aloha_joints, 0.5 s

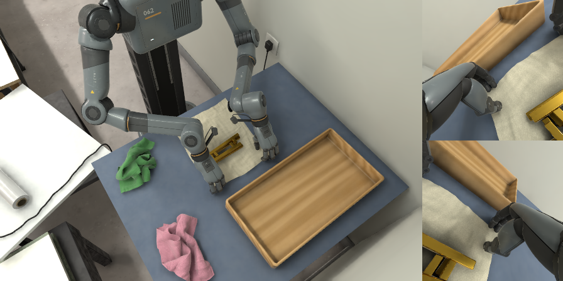R joints 23 33 -50 97 8 -64 59, 582 -110 817, 1 1 -100, 100 2 1, 33, tips 16 22 124, 26 72 125, 6 72 125, -15 72 121. L joints 17 22 -39 96 2 -66 45, 581 108 817, 0 0 -100, -100 4 0, 33, tips 17 -22 124, 26 -71 124, 6 -71 125, -15 -72 121. Torso joints 700. Base. Camera 984 -365 1938, -43 26 -87, 54 84 -1
[0.292, 0.392, -0.679, 1.670, 0.040, -1.153, 0.794, 0.34, 0.017, -0.022, 0.124, 0.026, -0.071, 0.124, 0.006, -0.071, 0.125, -0.015, -0.072, 0.121, 0.410, 0.579, -0.868, 1.700, 0.143, -1.118, 1.024, 0.35, 0.016, 0.022, 0.124, 0.026, 0.072, 0.125, 0.006, 0.072, 0.125, -0.015, 0.072, 0.121, 0.700, 0.000, 0.000, 0.000]

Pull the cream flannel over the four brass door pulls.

[0.286, 0.393, -0.680, 1.670, 0.039, -1.150, 0.794, 0.05, 0.019, -0.047, 0.117, 0.025, -0.059, 0.121, 0.006, -0.064, 0.122, -0.015, -0.066, 0.121, 0.406, 0.578, -0.870, 1.698, 0.142, -1.116, 1.025, 0.09, 0.018, 0.043, 0.118, 0.025, 0.060, 0.122, 0.006, 0.065, 0.123, -0.014, 0.065, 0.121, 0.700, 0.000, 0.000, 0.000]
